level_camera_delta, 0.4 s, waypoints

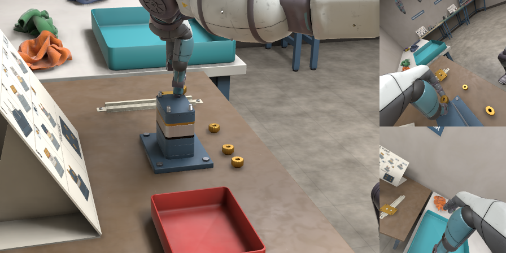R 57 139 1795, 0 100 0, -99 0 -13, 119, tips 21 -14 152, 30 130 154, 6 130 155. L -18 450 1237, 1 100 -1, 2 -1 -100, 7, tips 20 -38 153, 24 -77 154, 9 -54 84. Camera 585, 0 40 92, 100 -1 0

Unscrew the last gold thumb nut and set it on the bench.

R501501500500500499500 L500499498501427502493t504483495i502514496m500499494
